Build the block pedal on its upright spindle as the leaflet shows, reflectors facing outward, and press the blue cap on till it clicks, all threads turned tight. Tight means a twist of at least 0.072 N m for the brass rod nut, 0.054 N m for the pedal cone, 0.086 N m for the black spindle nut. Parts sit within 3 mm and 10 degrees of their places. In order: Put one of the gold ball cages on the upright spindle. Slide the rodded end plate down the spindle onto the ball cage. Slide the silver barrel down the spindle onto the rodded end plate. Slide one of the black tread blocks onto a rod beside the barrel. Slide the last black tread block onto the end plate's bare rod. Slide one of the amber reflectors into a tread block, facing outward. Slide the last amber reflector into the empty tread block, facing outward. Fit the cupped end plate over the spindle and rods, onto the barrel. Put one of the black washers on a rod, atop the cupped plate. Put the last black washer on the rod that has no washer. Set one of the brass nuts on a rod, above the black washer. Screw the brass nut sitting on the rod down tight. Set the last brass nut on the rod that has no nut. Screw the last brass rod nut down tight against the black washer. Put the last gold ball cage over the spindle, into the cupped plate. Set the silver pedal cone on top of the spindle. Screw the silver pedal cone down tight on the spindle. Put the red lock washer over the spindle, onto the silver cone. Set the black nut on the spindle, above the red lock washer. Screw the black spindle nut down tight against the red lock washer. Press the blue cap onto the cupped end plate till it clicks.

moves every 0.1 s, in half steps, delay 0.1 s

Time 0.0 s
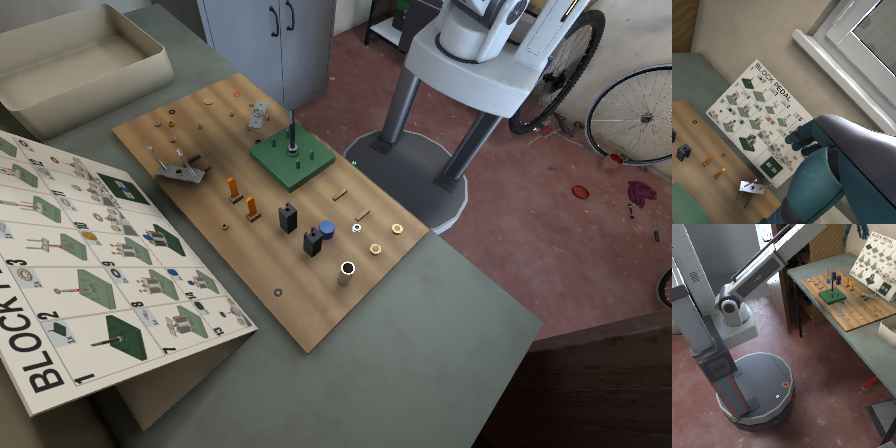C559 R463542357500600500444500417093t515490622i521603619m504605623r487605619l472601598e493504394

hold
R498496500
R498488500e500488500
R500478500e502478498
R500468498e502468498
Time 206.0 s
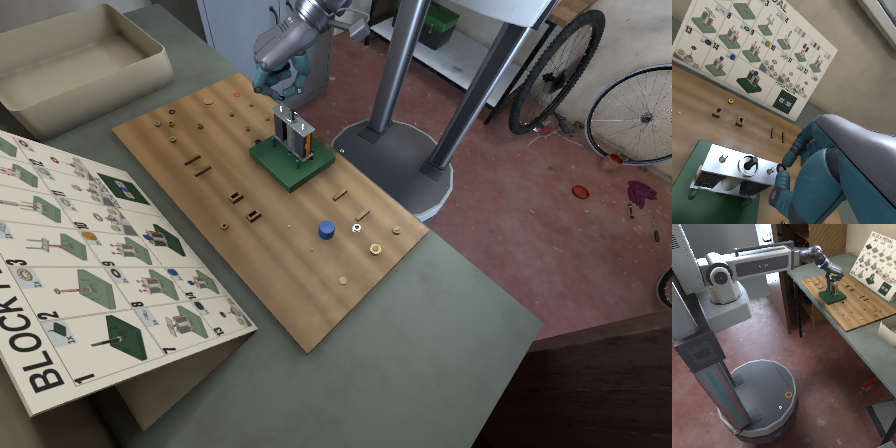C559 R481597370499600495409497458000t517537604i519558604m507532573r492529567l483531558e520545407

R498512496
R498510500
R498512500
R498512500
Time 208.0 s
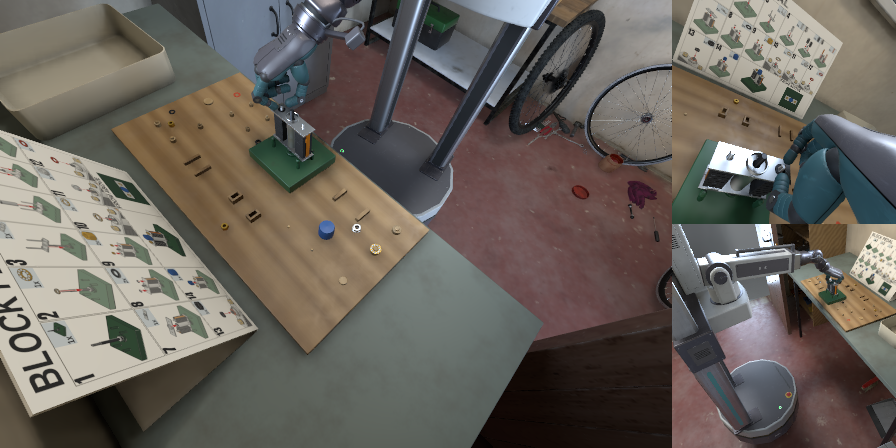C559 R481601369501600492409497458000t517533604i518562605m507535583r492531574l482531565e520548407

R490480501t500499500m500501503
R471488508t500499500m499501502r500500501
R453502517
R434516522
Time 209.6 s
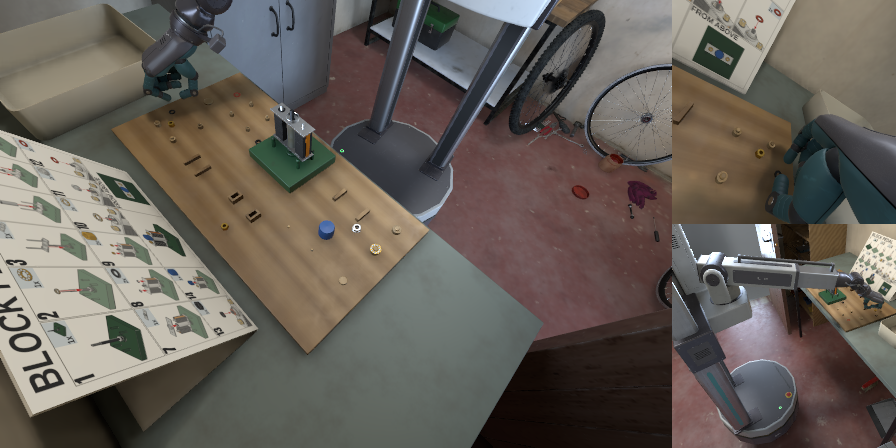C559 R419621391497600497410496457002t518532604i518563605m506536586r491531578l482532570e465566419

R475528508
R490516503
hold
hold
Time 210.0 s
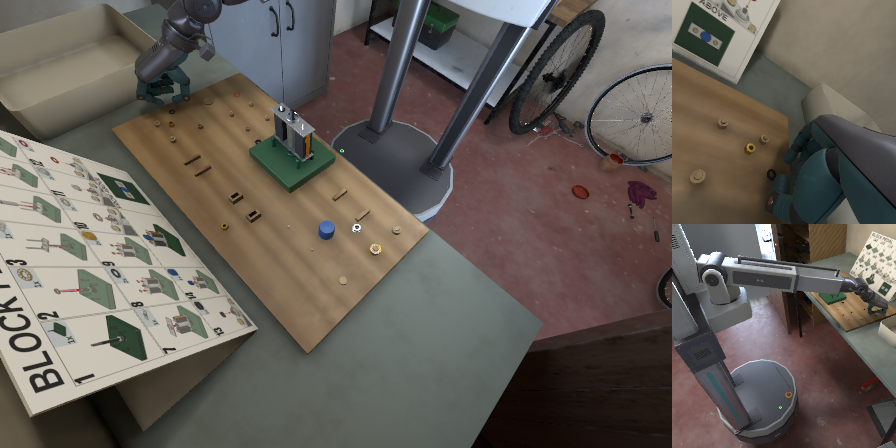C559 R416625392497600497410496457002t518532604i518563605m506536586r491531578l482532570e462569420

hold
hold
hold
R500500498
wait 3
R500510496502500500500
R502518494
R502520496502500502500
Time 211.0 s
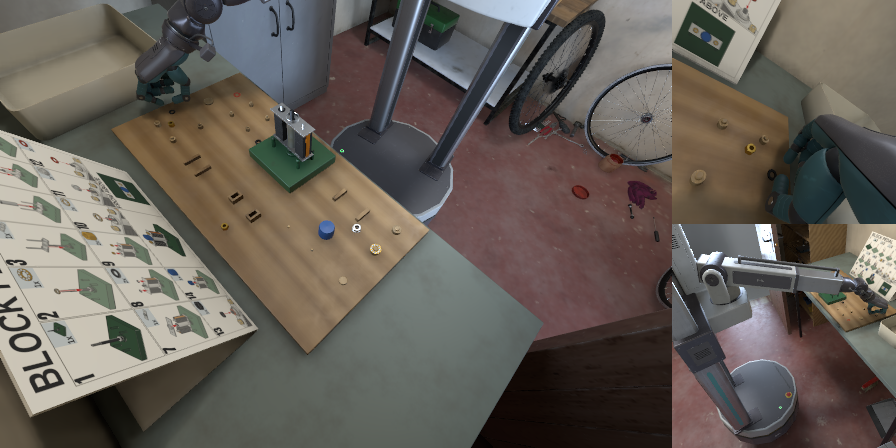C559 R416626392497600498410496457002t518532604i518563605m506536586r491531578l482532570e463570419

R502518498
R500516498
R500512498
R500508500
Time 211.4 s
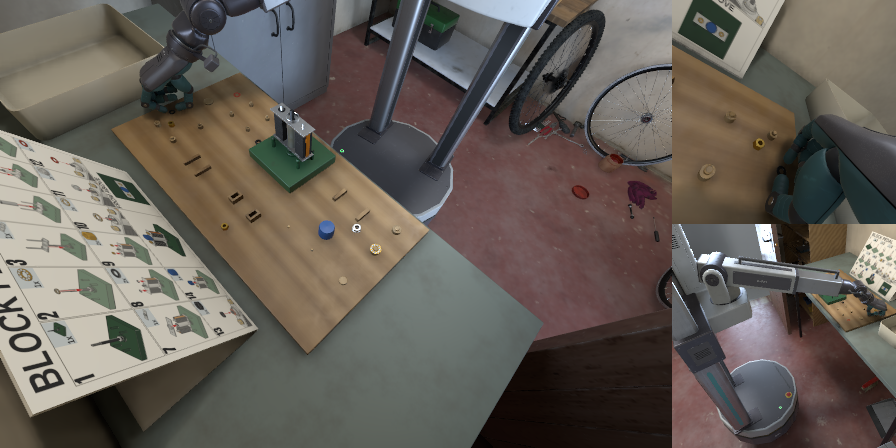C559 R417630391496600498410495457002t518532604i518563605m506536586r491531578l482532570e463573418

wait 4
R498504500
R498506500i499500500
hold
Rt500499501
Rt500503501i500497500
Rt500504501i501496500
Ri501496499
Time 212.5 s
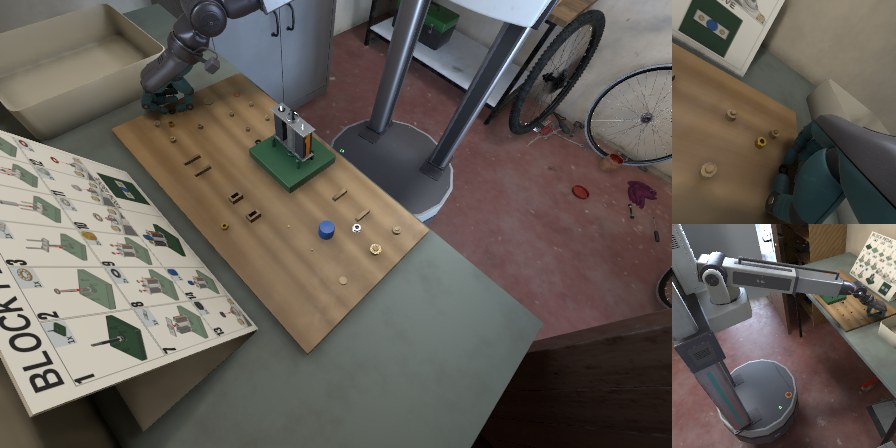C559 R417630391496600498410495457000t517534604i518561604m506536586r491531578l482532570e463574418

Rt500503500i501495499
Ri500495499
R498506498t500502501
Rt500499500i500499499
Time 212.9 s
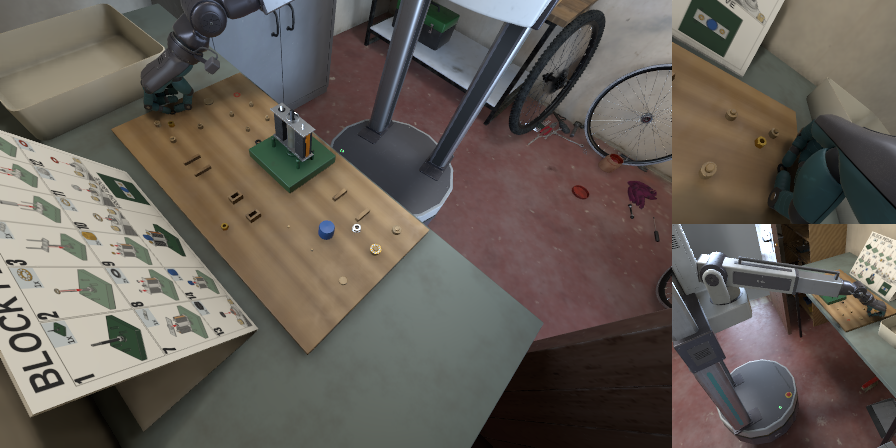C559 R417630391496600498410495457000t517536603i519558604m506536586r491531578l482532570e463574418

Rt501501499i501497498m501499497r500499497l501500498
Rt501502499m501498496r500499496l502499496
Rt501503499i501496498m501498496r500499496
Rm500498496r500499496l501499496
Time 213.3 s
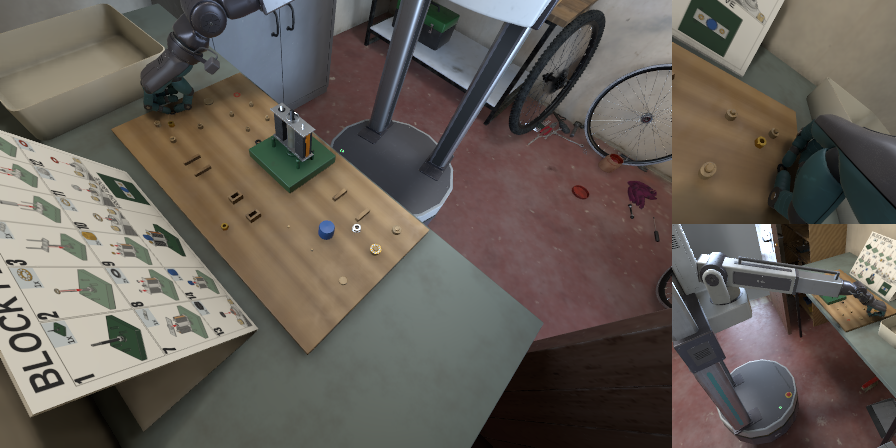C559 R417630391496600498410495457000t518537603i519558604m507534583r491530575l483531566e463574418

Rm500498496r500499496l501499496
Rm500499496r500499496
R498498498t500502499m500499496r500499496l501500497
R500494498m500499496r500499496l501500498
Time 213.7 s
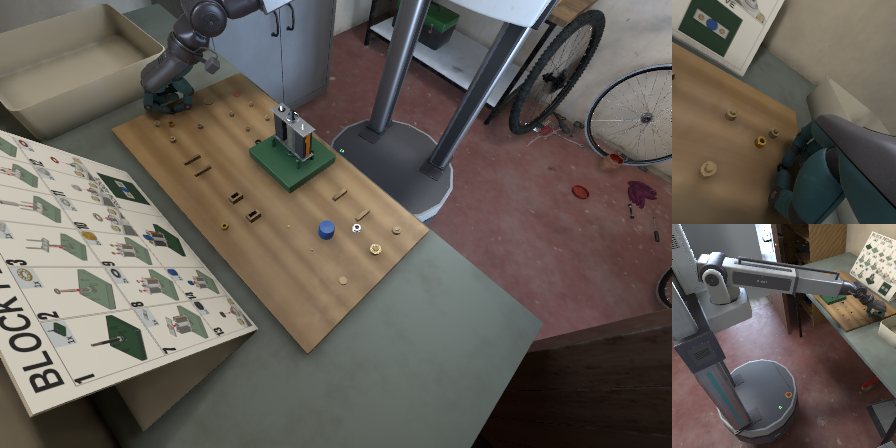C559 R417630391496600498410495457000t518537603i519558604m507533578r492529571l483530562e463574418

R502488498
R504478496m500500497r500500496l500500498
R512472493500498500500
R523472489
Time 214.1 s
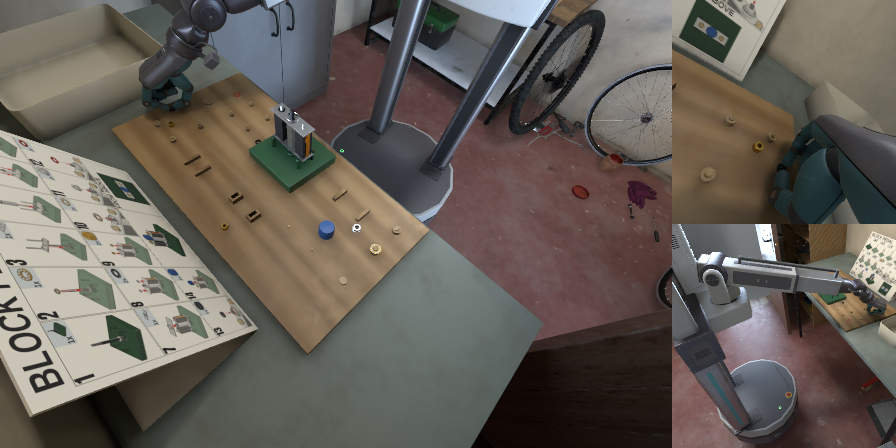C559 R418626391496600498410495457000t518537604i519558604m507532575r492529568l483530559e464570418

R531472486500498498500m500500498r500500497
R537470482500498498500
R545466479500496500500
R552464477500496500500
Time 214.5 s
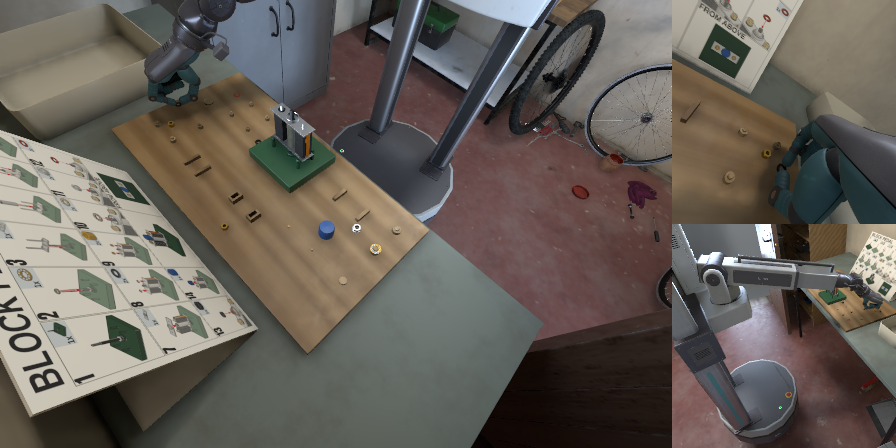C559 R426619387496600498411496455000t518537604i519558604m507532573r492529566l483530559e472564416

R556460476500496500500
R562456472500496498500
R568452470500494498500
R572450467500492500500
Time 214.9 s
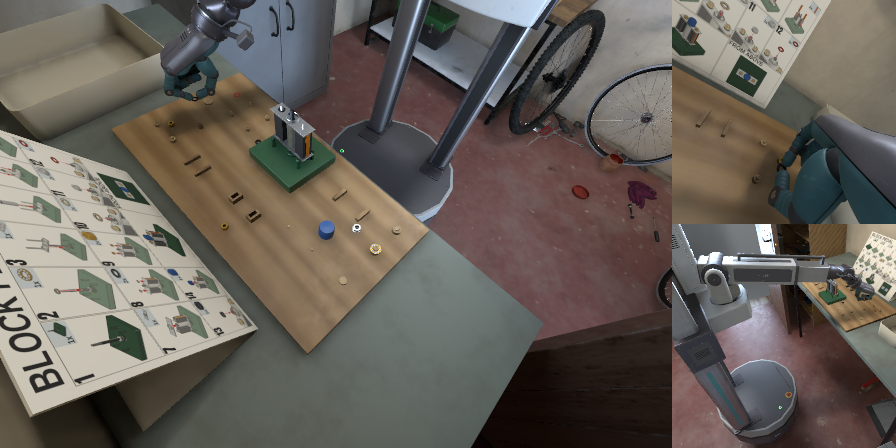C559 R439610382496600498412496452000t518537604i519558604m507532573r492529566l483530558e484556413

R576446465500492500500
R578444465500494498500
R580444465500494498500
R581446463500492498500
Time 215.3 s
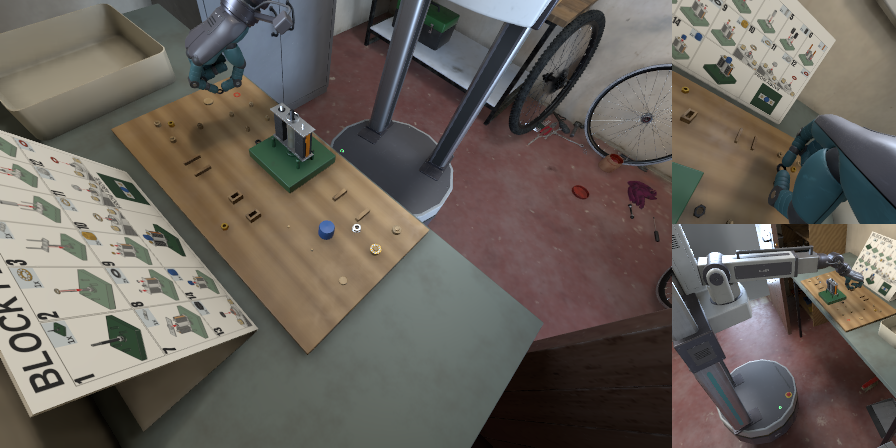C559 R456598375496600498415496448000t518537604i519558604m507532573r492529566l483530558e498546409

R583454461500492498500
R589466462500492498500
R591484460498494498500
R589498460498494498500
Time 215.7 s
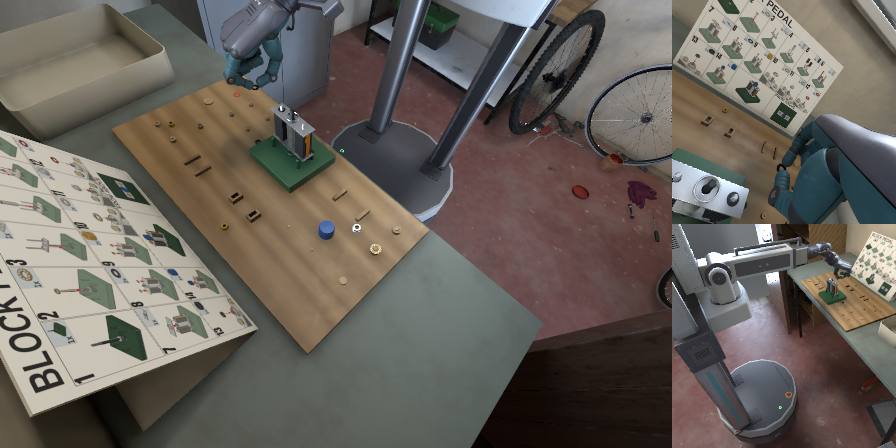C559 R475591367496600498417496444000t518537604i519558604m507532573r492529566l483530558e514539405

R579510463
R566518470500496498500
R547522479
R529524486
